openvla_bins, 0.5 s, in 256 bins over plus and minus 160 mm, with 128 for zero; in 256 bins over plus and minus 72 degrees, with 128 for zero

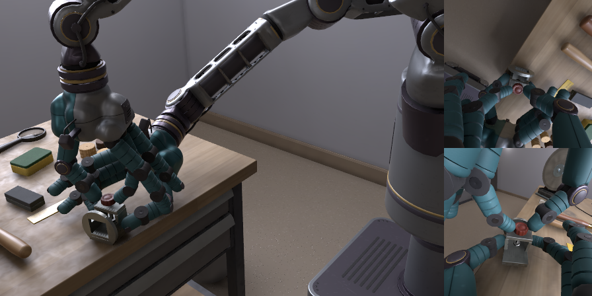R -236 143 998, -40 72 -57, -91 -31 26, 56, tips 0 -45 223, 37 124 232, 0 39 224, -37 124 232. L -238 90 967, 5 88 48, -99 -3 15, 26, tips 0 28 231, 37 -134 227, 0 -27 233, -37 -140 225. Camera 1423, -5 -88 -47

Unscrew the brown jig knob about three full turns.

128 128 128 128 128 128 51 128 128 128 128 128 128 128 128 128 128 128 128 128 128 128 127 110 118 36 128 135 130 128 121 125 128 118 131 128 132 130
